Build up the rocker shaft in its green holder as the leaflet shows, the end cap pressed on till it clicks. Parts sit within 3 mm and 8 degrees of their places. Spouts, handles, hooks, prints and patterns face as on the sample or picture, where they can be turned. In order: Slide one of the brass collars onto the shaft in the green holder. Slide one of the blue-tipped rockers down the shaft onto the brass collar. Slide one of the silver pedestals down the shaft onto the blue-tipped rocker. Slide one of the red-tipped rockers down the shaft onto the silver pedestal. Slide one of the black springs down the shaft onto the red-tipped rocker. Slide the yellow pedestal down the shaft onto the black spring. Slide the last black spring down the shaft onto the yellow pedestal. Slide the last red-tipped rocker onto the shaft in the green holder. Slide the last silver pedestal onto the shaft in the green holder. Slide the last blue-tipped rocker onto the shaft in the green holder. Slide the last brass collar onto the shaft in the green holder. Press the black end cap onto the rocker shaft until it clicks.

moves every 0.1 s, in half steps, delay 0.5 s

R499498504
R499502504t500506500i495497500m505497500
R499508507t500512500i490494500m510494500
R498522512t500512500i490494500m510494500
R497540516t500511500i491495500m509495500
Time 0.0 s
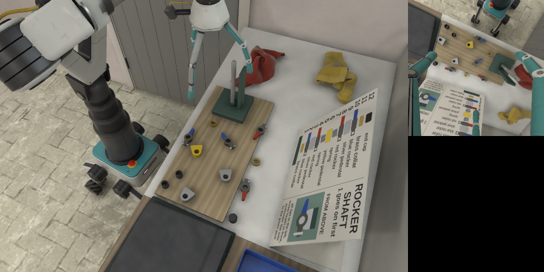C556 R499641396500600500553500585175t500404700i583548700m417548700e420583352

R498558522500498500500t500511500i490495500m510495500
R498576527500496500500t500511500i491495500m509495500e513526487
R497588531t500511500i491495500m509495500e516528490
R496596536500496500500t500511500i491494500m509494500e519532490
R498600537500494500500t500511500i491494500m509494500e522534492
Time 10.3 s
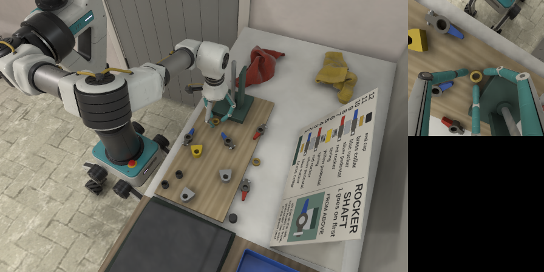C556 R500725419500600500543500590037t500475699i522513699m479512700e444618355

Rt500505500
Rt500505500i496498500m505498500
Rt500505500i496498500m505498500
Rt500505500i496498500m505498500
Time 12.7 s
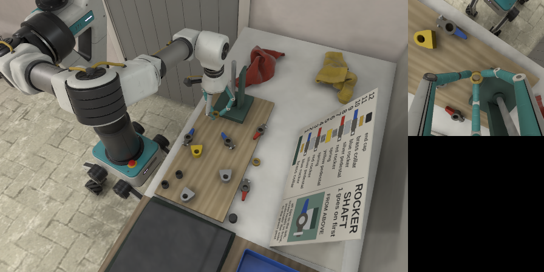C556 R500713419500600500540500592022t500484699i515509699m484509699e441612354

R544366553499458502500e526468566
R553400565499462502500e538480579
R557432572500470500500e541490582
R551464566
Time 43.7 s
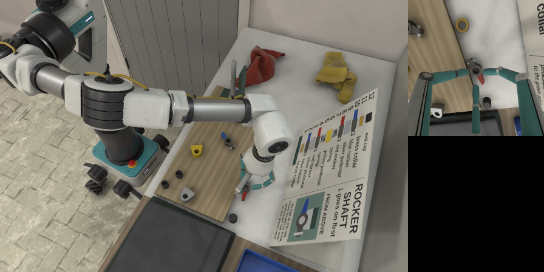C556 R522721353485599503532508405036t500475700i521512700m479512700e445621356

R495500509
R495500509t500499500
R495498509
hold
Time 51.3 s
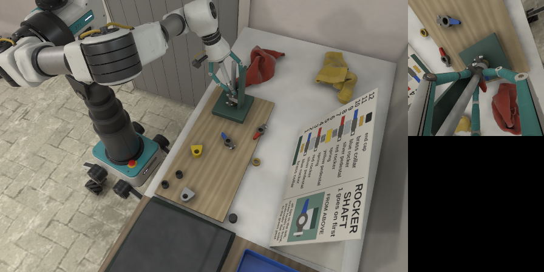C556 R517704436533593485494518598025t500482699i519511699m485508699e449605373

R499500502t500498500i502501501m498502500
Rt500493500i505503500m494505500
Rt500493500i506503501m493505500
Rt500496500i504502500m496504500
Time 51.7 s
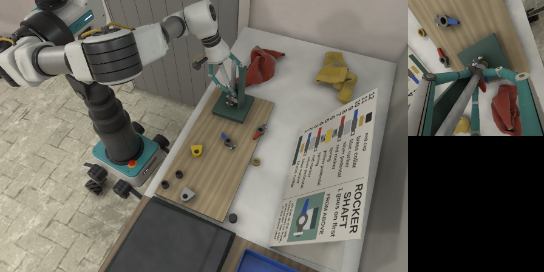C556 R517706436533593485494518598027t500481700i520511698m484507700e450605373

Ri500500501
Ri497499500
Ri497498500
hold
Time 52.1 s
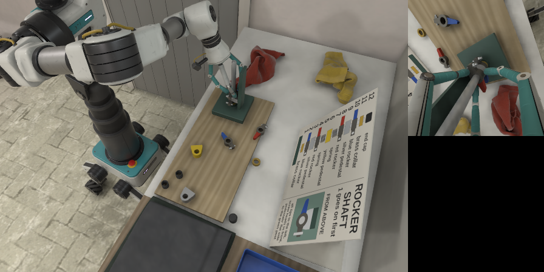C556 R517706436533593485494518598037t500476700i524514699m479511700e450605373

hold
R499486504i499500500
R495472506
R480460512
R462458520
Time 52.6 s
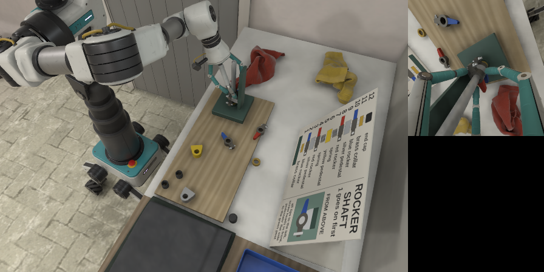C556 R517706436533593485494518598041t500473700i524514700m477514700e450605373

R440468528
R426480529t500503500i498499500m503498500
R419492510500500503500t500505499i495497499m505497499
R416500482502500507500t500502500i498499500m502499500e471482463
R418506439504502511500
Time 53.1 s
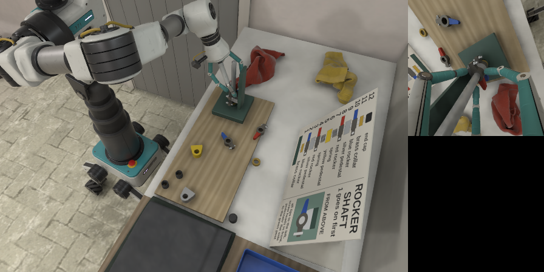C556 R516703437533593485494518598040t500473700i523513700m477514700e449604373

R421510405507502516500
R427512379507500519500
R431516367509500521500
R438516362507500519500e402522377
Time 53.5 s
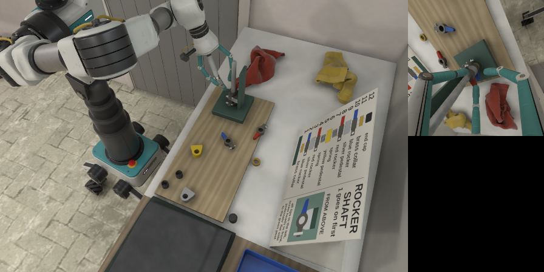C556 R506699440533593485494518598035t500476699i521512699m479512699e447600372

R442516360509500518500e395522386
R446516359507500519500e390520395
R448516357507500519500e388526403
R448520357507500519500e387528413
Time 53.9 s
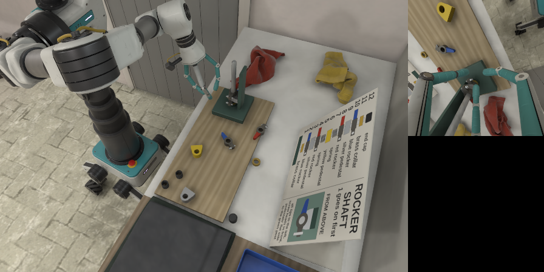C556 R494701429527595487494515599034t500476700i520512699m480512700e439599359

R449522358507500519500
R449528358507500519500
R452534364506500518500
R456546378506502515500
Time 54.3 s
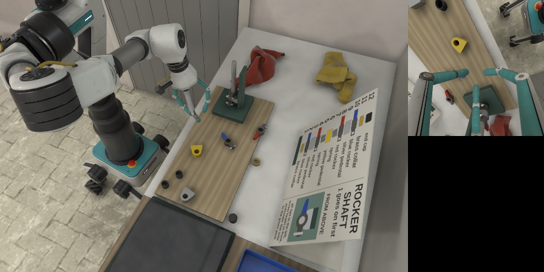C556 R485704407518598492492509599034t500476700i520512699m480512700e423602341

R463554398505502512500e439544464
R474554431
R485548462500500506500
R493532484
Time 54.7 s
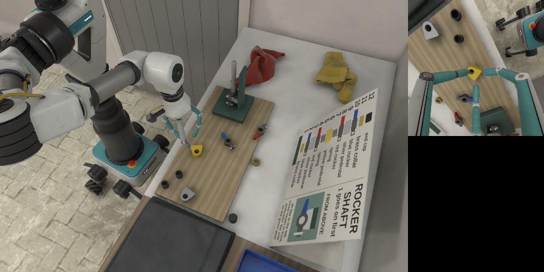C556 R476707386508600497491504600034t500476700i520512699m480512700e406607329

hold
hold
hold
hold
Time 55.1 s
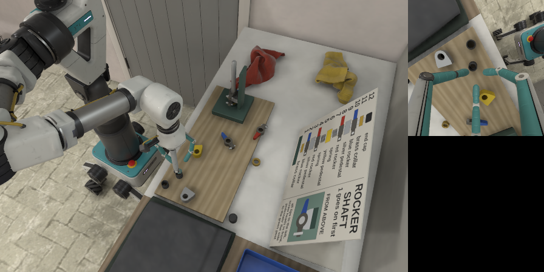C556 R470715369501600500492500600034t500476700i520512699m480512700e396613322

R499506504
R500516503
R500522503
R500524503
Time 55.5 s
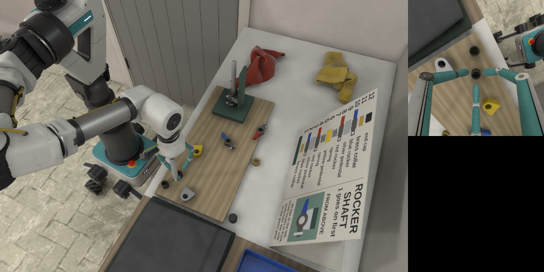C556 R469719366500600500492500600034t500476700i520512699m480512700e395615321

R500520503
R500514503
R500508503
hold
hold
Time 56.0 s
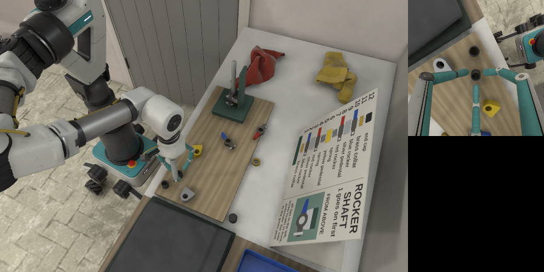C556 R469721366500600500492500600034t500476700i520512699m480512700e396617321

Rt500503500i498499500m503498500
Rt500505500i496497500m504497500
Rt500505500m504497500
Rt500505500i496498500m505497500
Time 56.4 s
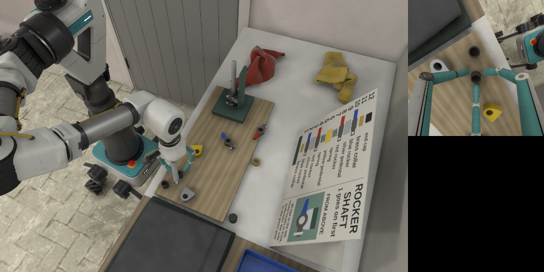C556 R469724366500600500492500600034t500476700i520512699m480512700e397618321

Rt500505500i496498500m505498500
Rt500505500i496498500m505498500
Rt500501500i499500500m501499500
Rt500505498i494497497m506495497
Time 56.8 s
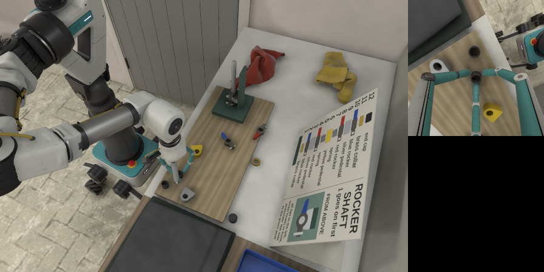C556 R469724366500600500492500600027t500480700i518510699m483510700e397618321

Rt500509496i488493495m511492495
Rt500512496i485492495m515491494
Rt500511496i486492495
hold
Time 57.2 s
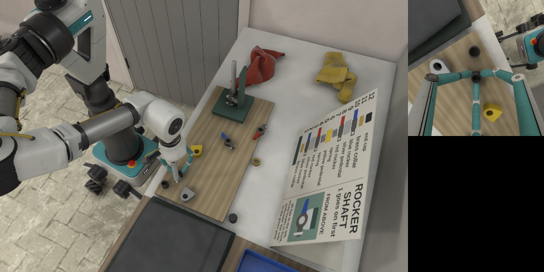C556 R469724366500600500492500600020t500484700i515509700m486509700e397618321

Rt500510497
hold
hold
R500482503
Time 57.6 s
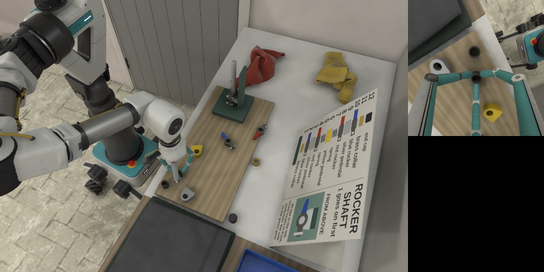C556 R469724366500600500492500600017t500486699i514508699m487508699e397618321

R499466504
R505438512e491466505
R512416526e503458513
R528400547e524444525
R544392568e543438536
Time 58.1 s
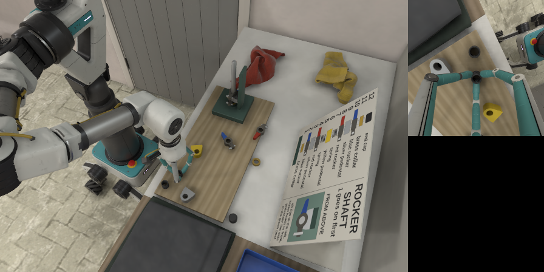C556 R469724366500600500492500600017t500486699i514508699m487508699e397618321

R557392587
R563394599
R568400606
R569404610e581450568
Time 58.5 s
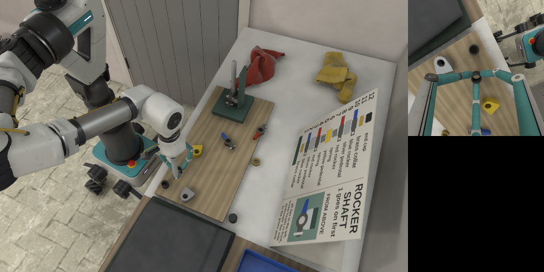C556 R470717367500600500492500600017t500486699i514508699m487508699e396615322

R571408612e581448575
R573408613
R573410613
R573412613e573462587
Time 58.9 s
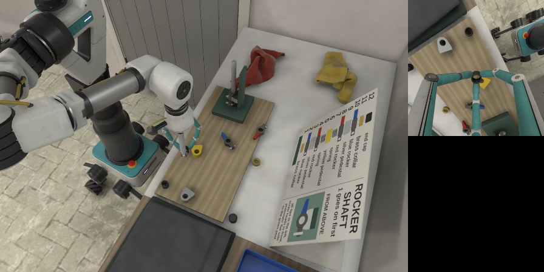C556 R477702378500600500492500600017t500486699i514508699m487508699e405605328

R573414613e572468592
R573414616e570470597
R573418618e570476603
R575424620e569482610
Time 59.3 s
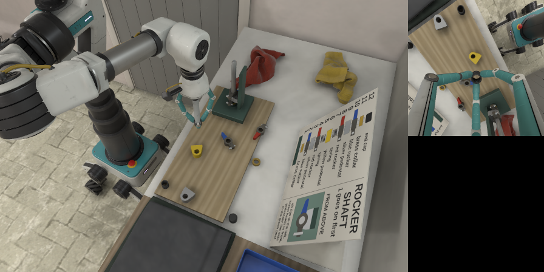C556 R488687394500600500492500600017t500486699i514508699m487508699e417597340

R573436616e567490611
R568450609e559496607
R556468589
R541482566
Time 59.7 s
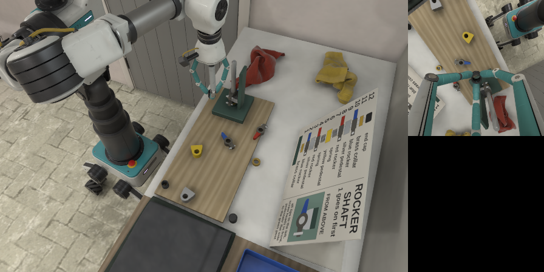C556 R499675411500600500492500600017t500486699i514508699m487508699e429591354

R523492541
hold
hold
hold
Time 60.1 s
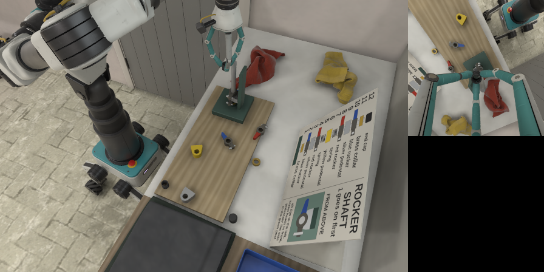C556 R511664428500600500492500600017t500486699i514508699m487508699e439589371

hold
R500508503
R502518501
R502526501
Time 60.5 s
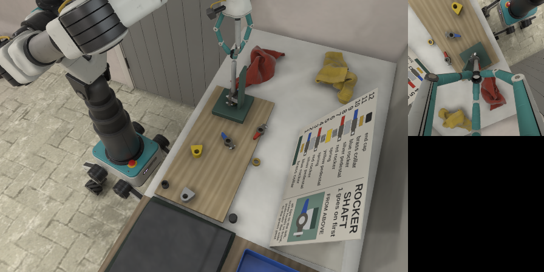C556 R516662436500600500492500600017t500486699i514508699m487508699e444589379

R500528503
R500526503
R497528503t500509497i486493495m514491494
R499536502e505514494
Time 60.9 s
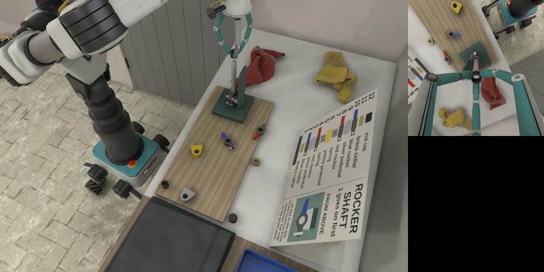C556 R516663436500600500492500600017t500486699i514508699m487508699e444589379

R499548502e506518492
R500568503e511524493
R499586504e515534492
R500602503e518540491
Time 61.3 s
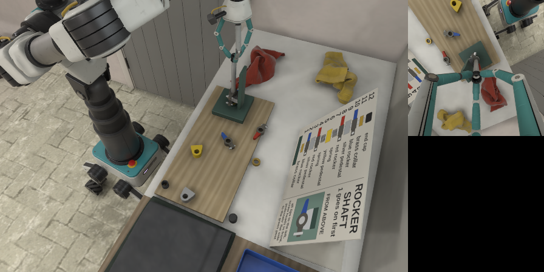C556 R517667436500600500492500600017t500486699i514508699m487508699e445591379

R497608503
R499610502
R497606503
R500586503
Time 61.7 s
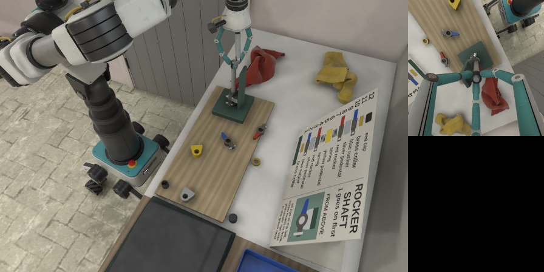C556 R517675436500600500492500600017t500486699i514508699m487508699e446593378

R499560504e511528499
R499532504
R497516503t500507498i489495496m510493496
R499506502t500502499i496498499m504498499
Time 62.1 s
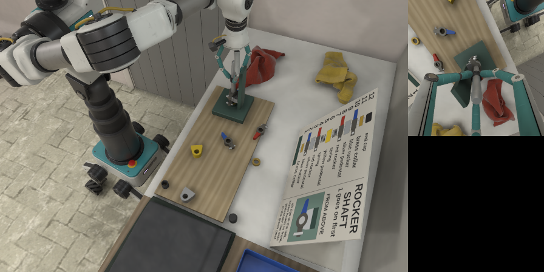C556 R517691436500600500492500600017t500486699i514508699m487507699e448599377

Rt500499500i501500500m500501500
Rt500499500i501501500m499501500
Rt500499500i502501500m498501500
Rt500498500i502501500
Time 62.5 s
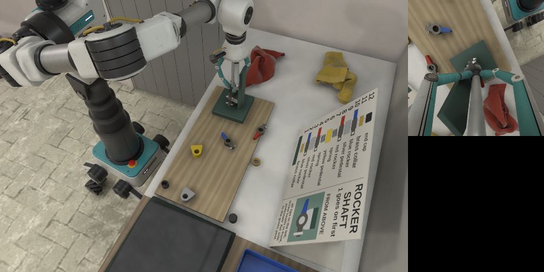C556 R517701436500600500492500600017t500485699i514508699m487507699e451605376

Rt500494500i504503500m495503500
Rt500494500i504503500m495503500
Rt500495500
Rm498501500
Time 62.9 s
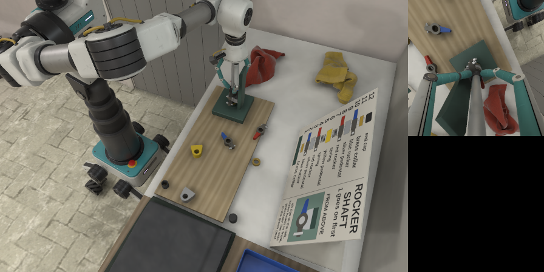C556 R516701436500600500492500600021t500484699i515509699m486509699e451605376

Ri501500500
hold
hold
R496488505t500494500i505503500m495503500
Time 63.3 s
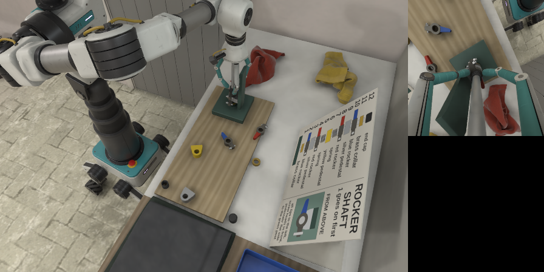C556 R516701436500600500492500600032t500478699i520512699m481511699e451605376

R488480508t500491500i508504500m492504500
R466476519i507504500m493504500
R443478528
R426486529e482472487
R417494522e477470481
R414504493e468472463
R413512461500502500500e458480438
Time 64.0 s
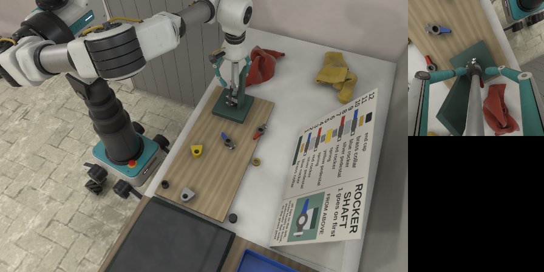C556 R516700436500600500492500600048t500469699i526515699m474515700e450604376

R419518422e446486418
R428522393502504501500e436496402
R439526376502504501500e430504397
R450528367e425512396
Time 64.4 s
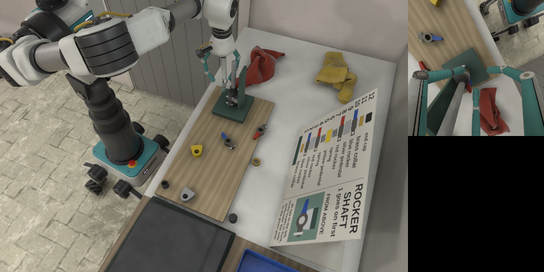C556 R505698440500600500492500600053t500467699i529516700m472516700e448600374

R458530363499504502500e426520402
R465534361e425522409
R469540362499504502500e427528416
R473546368e429536420
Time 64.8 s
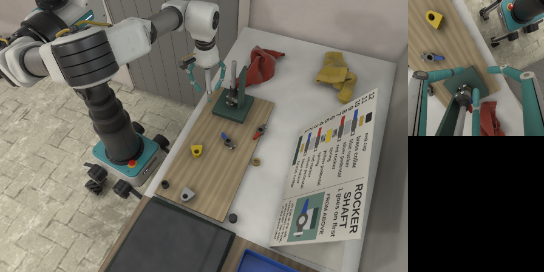C556 R494701429501600500493500600053t500467699i529517700m472517700e440597364

R475556383e442540433
R480564402498502499500e454540446
R486560436
R493550465
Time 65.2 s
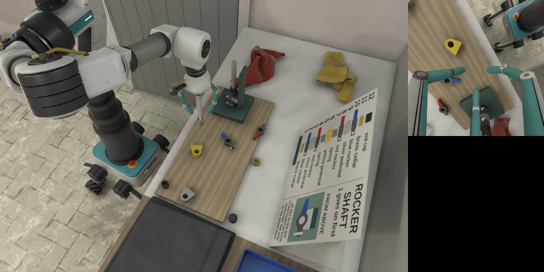C556 R487706407500600500495500600053t500467699i529517700m472517700e429599348

R496532486
hold
hold
hold
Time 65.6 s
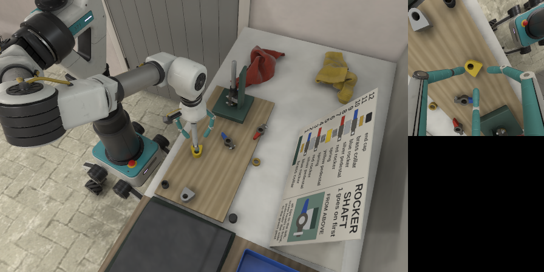C556 R484714389500600501496499600053t500467699i529517700m472517700e419604337

hold
R500506503
R500516503
R502522501
